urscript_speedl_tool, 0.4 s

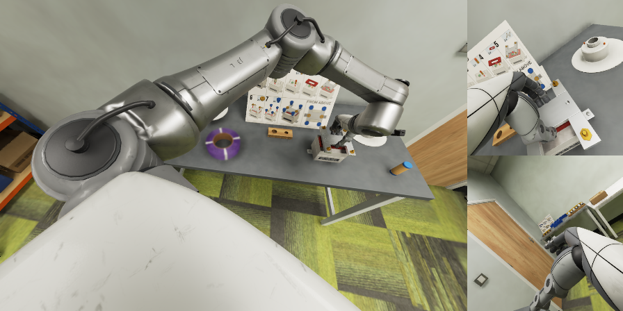R 574 289 -109, 34 17 92, 94 -6 -34, 104, tips 9 -10 133, 25 112 135, 7 113 135, -11 113 131. L 429 505 417, 3 100 1, -15 1 -99, 47, tips 13 -17 134, 26 -80 135, 7 -80 135, -11 -47 60. Base. Head 38 57. Camera 614, 0 84 55, 100 0 0

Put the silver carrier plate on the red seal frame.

speedl(in_tool([0.000, -0.001, -0.001, 0.00, 0.00, 0.00]), a=5) # right
rq_move(0) # right
set_thumb([0.000, 0.000, 0.000]) # right
set_index([0.000, 0.000, 0.000]) # right
set_middle([0.000, 0.000, 0.000]) # right
set_ring([0.000, 0.000, 0.000]) # right
speedl(in_tool([0.000, 0.001, -0.004, 0.00, 0.00, 0.00]), a=5) # left
rq_move(176) # left
set_thumb([0.000, 0.000, 0.000]) # left
set_index([0.000, 0.000, 0.000]) # left
set_middle([0.000, 0.000, 0.000]) # left
set_ring([0.000, 0.000, 0.000]) # left
set_base([0.000, 0.000, 0.000])
set_head([0.00, 0.00])
